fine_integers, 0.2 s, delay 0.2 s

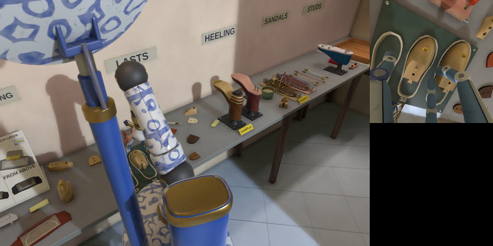R 492 79 101, 22 6 -97, 25 -97 0, 63, tips 0 -85 146, 15 8 147, -15 9 147. Base. Camera -472 91 922, 78 -19 -59, -27 -96 -5
49195,7912,10143,-30692,-3967,-3506,6331,0,-8455,14565,1520,848,14665,-1466,864,14651,0,0,0

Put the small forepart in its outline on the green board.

49235,8001,10089,-30704,-3970,-3491,6332,0,-8461,14561,1565,862,14666,-1483,860,14648,662,1115,0
